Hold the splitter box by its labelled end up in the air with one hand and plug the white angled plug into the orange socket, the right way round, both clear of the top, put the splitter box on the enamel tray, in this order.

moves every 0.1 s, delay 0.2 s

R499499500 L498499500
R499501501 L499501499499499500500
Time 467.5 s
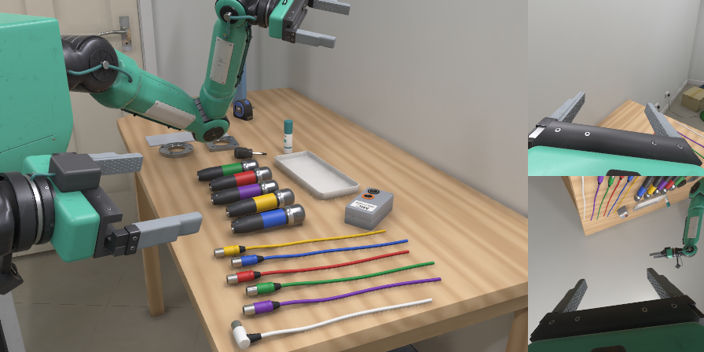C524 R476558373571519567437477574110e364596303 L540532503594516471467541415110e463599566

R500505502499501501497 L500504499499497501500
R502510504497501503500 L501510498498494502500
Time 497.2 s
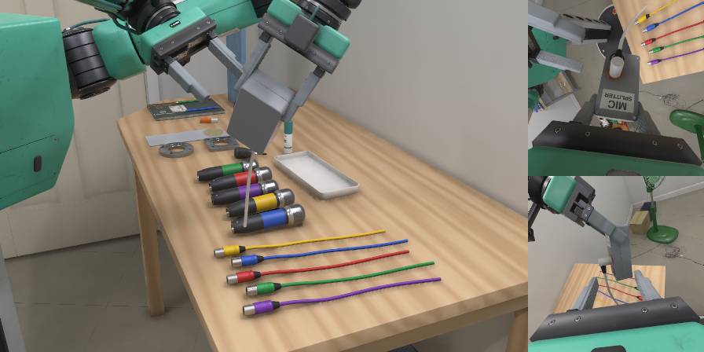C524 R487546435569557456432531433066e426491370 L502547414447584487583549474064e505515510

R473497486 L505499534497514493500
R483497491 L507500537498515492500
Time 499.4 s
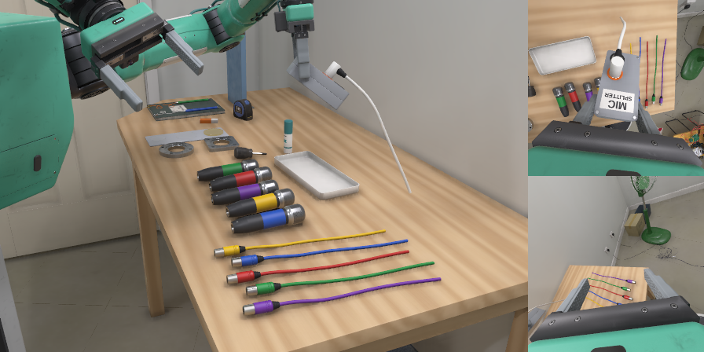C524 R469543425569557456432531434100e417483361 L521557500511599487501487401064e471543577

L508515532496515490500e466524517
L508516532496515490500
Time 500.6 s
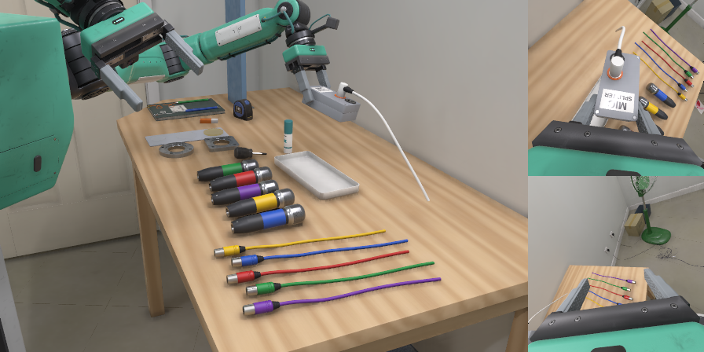C524 R469543425569557455432531434100e417483361 L534582543530584455430487430064e434567592

L500545501497511493500e490513499
L499545500497510493500e494516497
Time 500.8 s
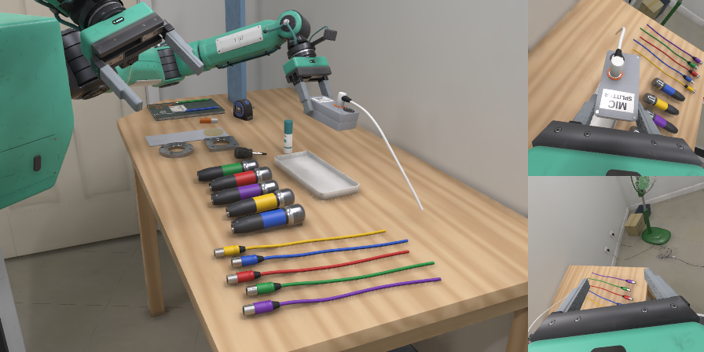C524 R469543425569557456432531434100e417483361 L536590546530581450423490437064e431570592

L500542499497510494500e497513497
L499537499497508495500e499511497
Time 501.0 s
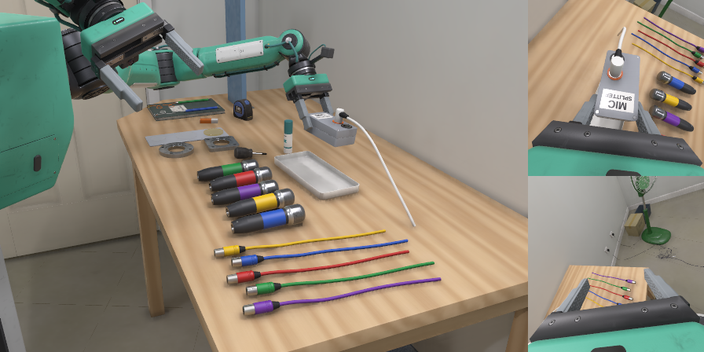C524 R469543425569557456432531434100e417483361 L536601547530579446417493444064e429573592

L499527499498506496500
L499516499499504497500
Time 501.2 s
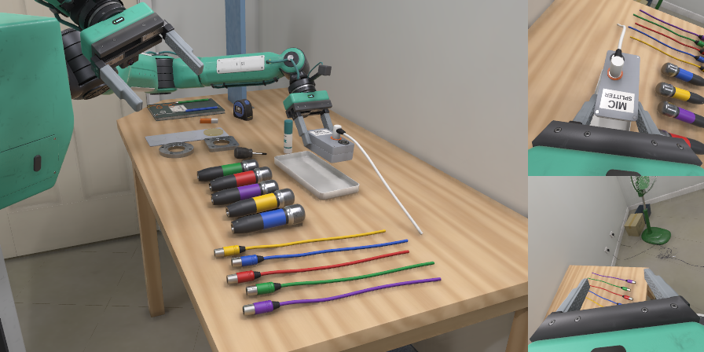C524 R469543425569557456432531434100e417483361 L536609546529577443414496449064e428576591

L499506499
hold
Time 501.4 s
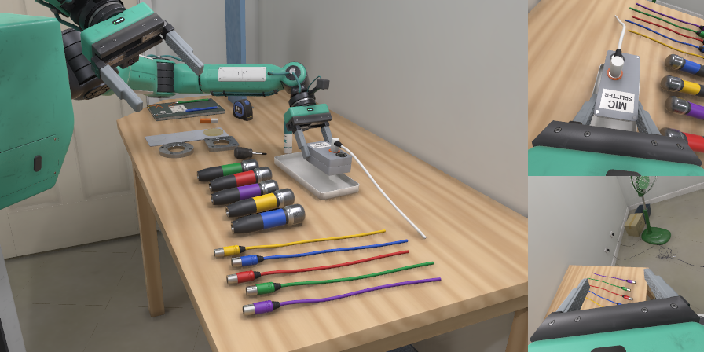C524 R469543425569557456432531434100e417483361 L536617546528575440411497454064e428577591

hold
L498497500499500499500
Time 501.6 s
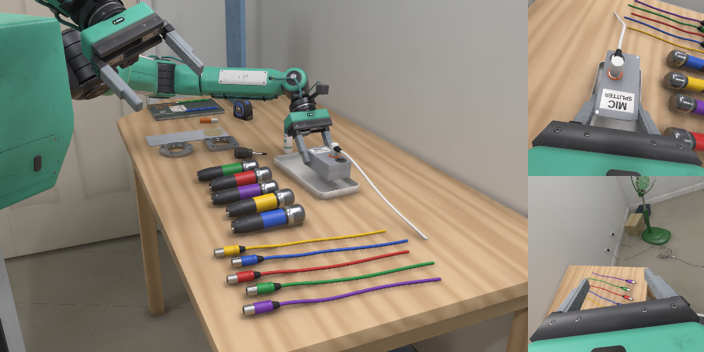C524 R469543425569557455432531434100e417483361 L536621546528575440410499457064e428578591

hold
L498500500499500499500
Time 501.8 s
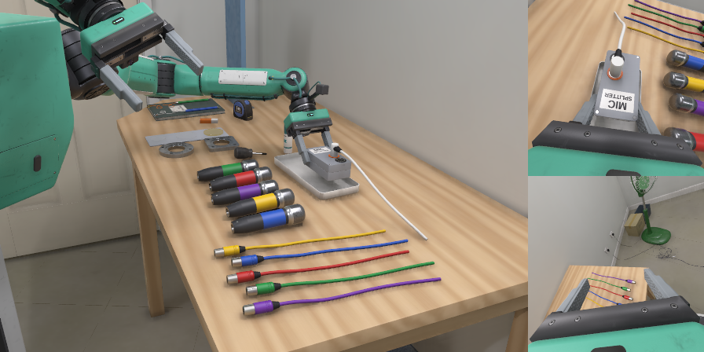C524 R469543425569557455432531434100e417483361 L536621546528575440410499457064e428578591

L497504500
L496509501
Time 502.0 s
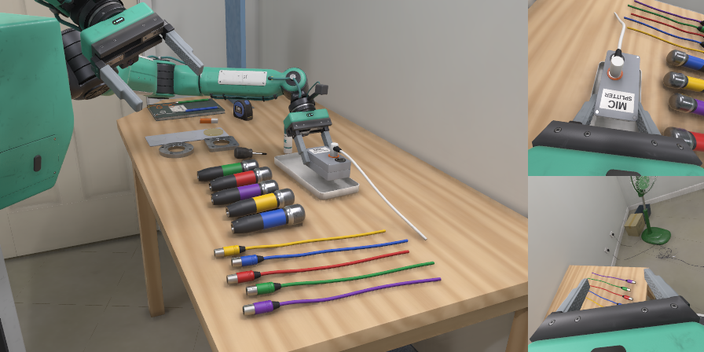C524 R469543425569557455432531434100e417483361 L536621546529574439410499457064e428578591

L494512501
L494512501499499499500e496508498
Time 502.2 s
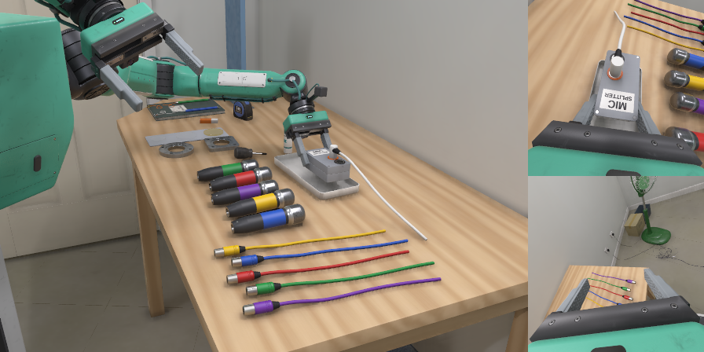C524 R469543425569557455432531434100e417483361 L536623546529574439410499457064e428578591

L496510501e498508498
L498507500e501503499
